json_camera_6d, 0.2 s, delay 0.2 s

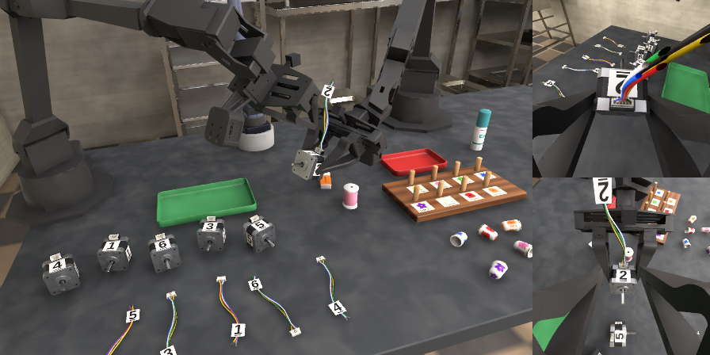R 57 -87 586, 55 44 71, 65 31 -70, 38. L 79 -22 635, -69 70 -20, -60 -39 70, 42. Camera 419, -6 -86 -50
{"right": {"position": [0.057, -0.087, 0.586], "rotation": [0.530, -0.840, 0.114, 0.647, 0.314, -0.695], "gripper": 0.038}, "left": {"position": [0.079, -0.022, 0.635], "rotation": [-0.409, -0.604, -0.684, -0.599, -0.387, 0.701], "gripper": 0.042}}

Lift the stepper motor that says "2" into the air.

{"right": {"position": [0.060, -0.086, 0.588], "rotation": [0.526, -0.843, 0.114, 0.647, 0.309, -0.697], "gripper": 0.037}, "left": {"position": [0.079, -0.021, 0.635], "rotation": [-0.414, -0.607, -0.678, -0.590, -0.388, 0.708], "gripper": 0.037}}
